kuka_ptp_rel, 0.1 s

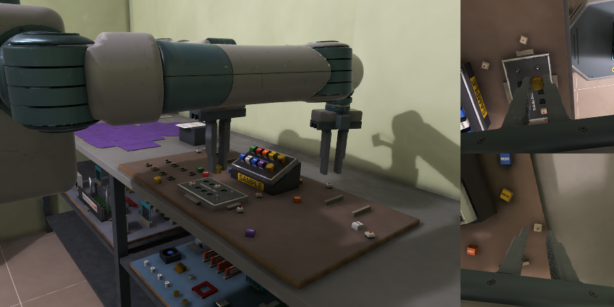R joints 92 13 -98 49 -84 85 -32, 791 -135 72, 0 0 -100, 93 -38 0, 32. L joints 91 11 -87 113 93 -93 12, 463 -47 116, 0 0 -100, -100 0 0, 20. Torso joints 653. Base. Camera -46 -742 397, 60 75 -28, 79 -61 3

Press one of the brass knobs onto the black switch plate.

R: PTP_REL {A1 0.01, A2 0.05, A3 0.00, A4 0.07, A5 0.00, A6 0.00, A7 0.02}
L: PTP_REL {A1 -0.01, A2 -0.18, A3 0.00, A4 -0.07, A5 -0.01, A6 0.00, A7 0.11}
L: GRIP(11.0)
